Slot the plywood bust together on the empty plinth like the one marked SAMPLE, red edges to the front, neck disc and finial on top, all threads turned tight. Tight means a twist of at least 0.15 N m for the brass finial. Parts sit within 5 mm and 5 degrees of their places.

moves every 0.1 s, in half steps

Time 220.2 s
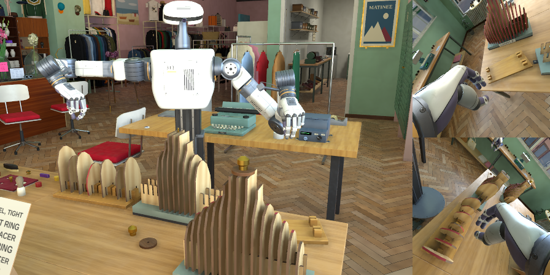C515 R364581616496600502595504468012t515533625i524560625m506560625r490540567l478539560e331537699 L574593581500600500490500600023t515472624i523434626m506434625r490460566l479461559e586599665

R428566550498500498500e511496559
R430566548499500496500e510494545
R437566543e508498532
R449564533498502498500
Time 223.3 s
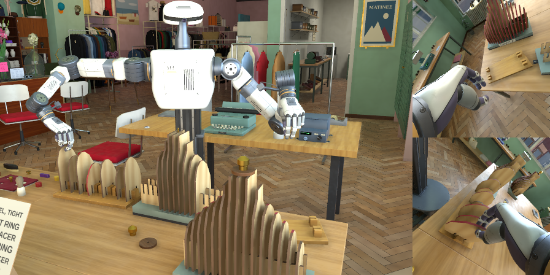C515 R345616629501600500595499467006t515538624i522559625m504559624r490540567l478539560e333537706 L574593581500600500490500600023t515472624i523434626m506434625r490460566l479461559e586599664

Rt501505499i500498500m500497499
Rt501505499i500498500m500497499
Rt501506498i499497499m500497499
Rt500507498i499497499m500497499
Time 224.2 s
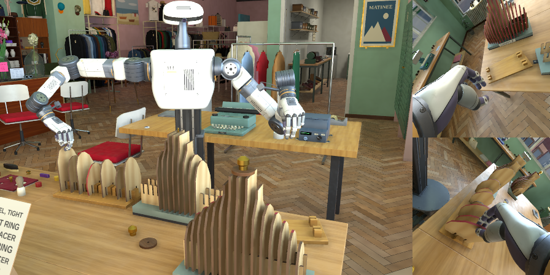C515 R345616629501600500595499467002t515541624i521559625m504558624r490540567l478539560e333537706 L574593581500600500490500600023t515472624i523434626m506434625r490460566l479461559e586599664

R500476500
R500462500
R500444498
R500434498
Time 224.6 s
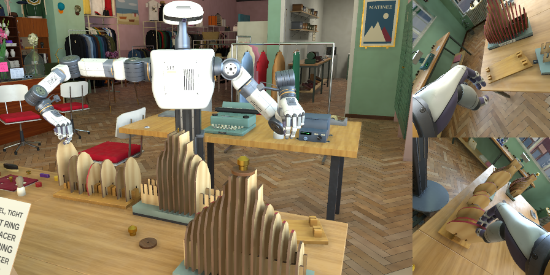C515 R345607628501600499595499467002t515541624i521559625m503557624r490540567l478539560e334536709 L574593581500600500490500600023t515472624i523434626m506434625r490460566l479461559e586599664

R498424498
R498418498
R499412496
R501410494e500508502
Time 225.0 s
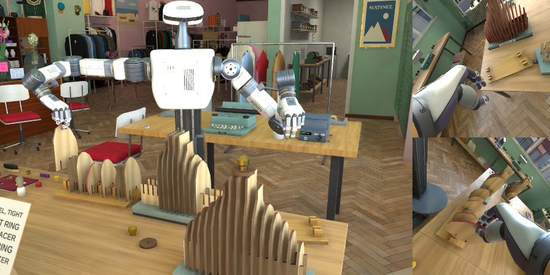C515 R345590628500600499595499467002t515541624i521559625m503557624r490540567l478539560e334535711 L574593581500600500490500600023t515472624i523434626m506434625r490460566l479461559e586599665

R506414491
R510418488
R519426483
R528438481
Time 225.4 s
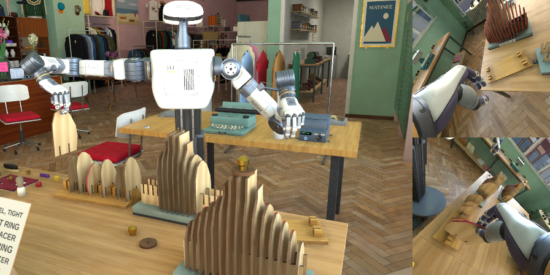C515 R348574625500600499595499467002t515541624i521559625m503557624r490540567l478539560e334537710 L574593581500600500490500600023t515472624i523434626m506434625r490460566l479461559e586599665

R543448475
R556456470
R570466464
R579474460
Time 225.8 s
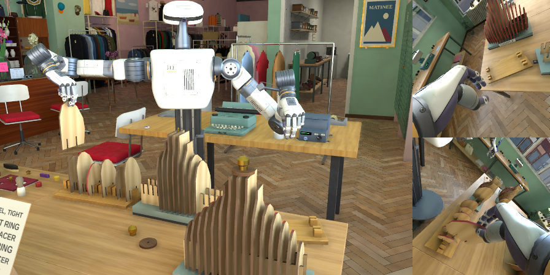C515 R360566619500600500595500467002t515541624i521559625m503557624r490540567l478539560e332537703 L574593581500600500490500600023t515472624i523434626m506434625r490460566l479461559e586599665

R588478455
R592480452
R596480453
R596482453
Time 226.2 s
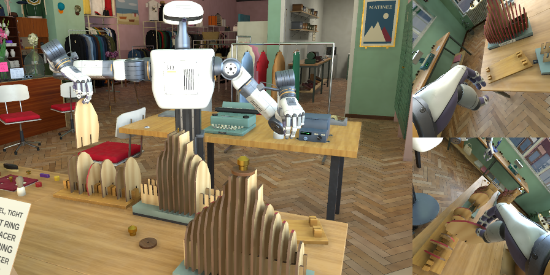C515 R378562610500600500595500467002t515541624i521559625m503557624r490540567l478539560e331537690 L574593581500600500490500600023t515472624i523434626m506434625r490460566l479461559e586599665

R596486455
R598490455500500498500
R596496457
R597500457e516496412 Le500502500
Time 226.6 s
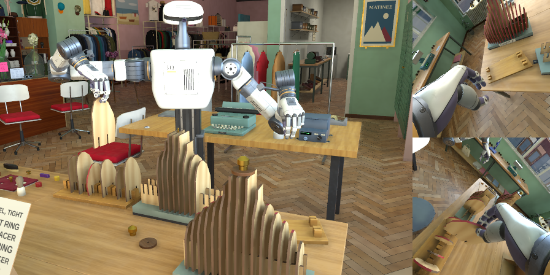C515 R398561600501600501595500467002t515541624i521559625m503557624r490540567l478539560e332538672 L574593581500600500490500600023t515472624i523434626m506434625r490460566l479461559e586599665

R597508461500500500500e520494416
R596514463e524498417
R596524465500500498500e529502418
R596532465
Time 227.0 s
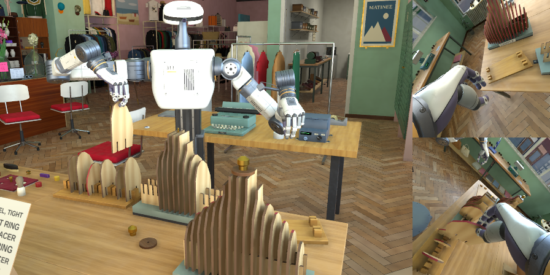C515 R418564593501600501595500468002t515541624i521559625m503557624r490540567l478539560e337538655 L574593581500600500490500600023t515472624i523434626m506434625r490460566l479461559e586599664

R592538466500500498500
R591542470
R589548470501500496500
R585550471e545516435
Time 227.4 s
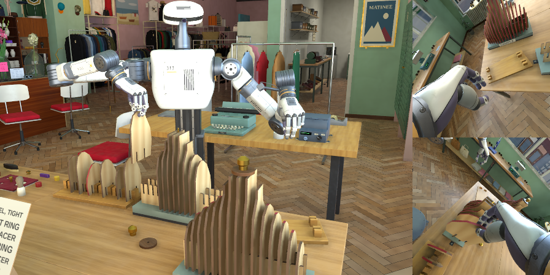C515 R436573587502600502595499468002t515541624i521559625m503557624r490540567l478539560e345540639 L574593581500600500490500600023t515472624i523434626m506434625r490460566l479461559e587599664

R575552467e541516445
R565550465498500498500e542516449
R553546465499500496500
R541542465
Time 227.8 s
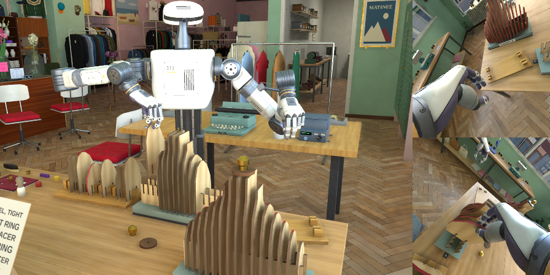C515 R449583580504600502595497468002t515541624i521559625m503557624r490540567l478539560e354544628 L574593581500600500490500600023t515472624i523434626m506434625r490460566l479461559e586600664

R529532467
R519526473498500498500
R512516482
R504510491
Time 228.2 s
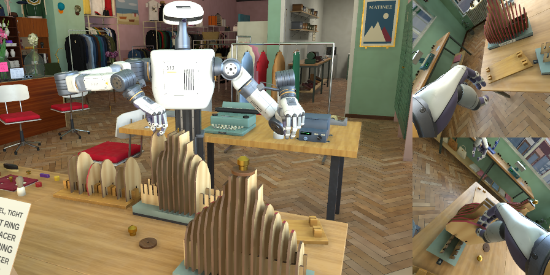C515 R453588575505600502595496468002t515541624i521559625m503557624r490540567l478539560e358547624 L574593581500600500490500600023t515472624i523434626m506434625r490460566l479461559e587599664

R501504496
hold
hold
hold
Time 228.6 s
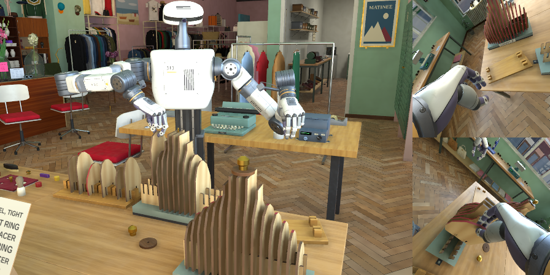C515 R453588574505600502595495468002t515541624i521559625m503557624r490540567l478539560e358547624 L574593581500600500490500600023t515472624i523434626m506434625r490460566l479461559e587600664

hold
R504500499
R509502498500498500500
R511506496
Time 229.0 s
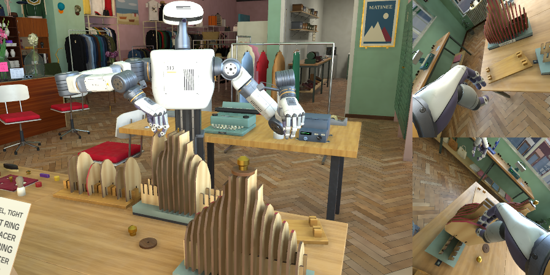C515 R454588574505600502595495469002t515541624i521559625m503557624r490540567l478539560e359548623 L574593581500600500490500600023t515472624i523434626m506434625r490460566l479461559e587600664

R507512497
R504522499
R502530500
R500538500
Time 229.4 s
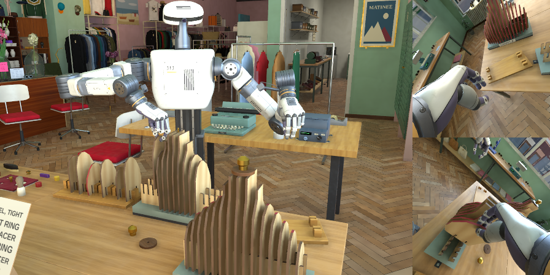C515 R455593574505600502595496469002t515541624i521559625m503557624r490540567l478539560e360550623 L574593581500600500490500600023t515472624i523434626m506434625r490460566l479461559e587600664

R498540500
R498538500
R500534500
R500528502
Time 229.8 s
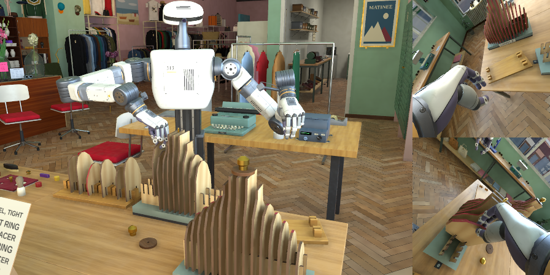C515 R454600574506600501595495469002t515541624i521559625m504557624r490540567l478539560e360553623 L574593581500600500490500600023t515472624i523434626m506434625r490460566l479461559e586599664

R500526502t499503499m500498499
Rt499505498
Rt500507498
Rt500509497
hold
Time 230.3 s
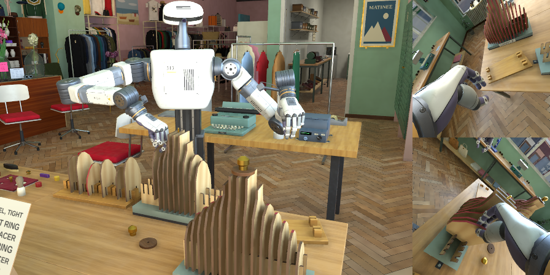C515 R454603574506600501595495469002t515541624i521559625m503556624r490540567l478539560e360555624 L574593581500600500490500600023t515472624i523434626m506434625r490460566l479461559e586600664

Rt499510496
R502502498501500496500e498496502
R500504500498500489500
R498506502495500483500
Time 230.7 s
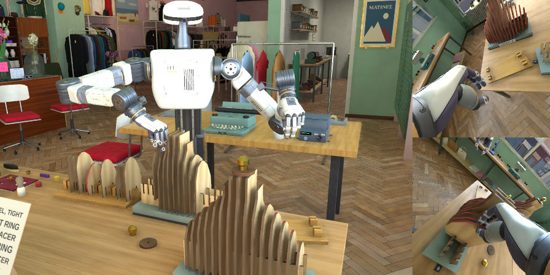C515 R454603574510599500594490469002t515542623i521559625m503557624r490540567l478539560e359555625 L574593581500600500490500600023t515472624i523434626m506434625r490460566l479461559e586599665

R495508503492500476500
R493508503489498470500
R491510502488500465500
R491510502490500466500
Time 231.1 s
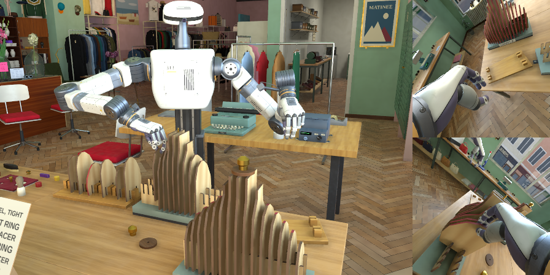C515 R454605574531595493590468471002t515542623i521560626m503558625r490540567l478539560e354562633 L574593581500600500490500600023t515472624i523434626m506434625r490460566l479461559e586599665

R491510502490500468500
R494510501491500472500
R494512501494500479500t499506498
R498512500496500487500
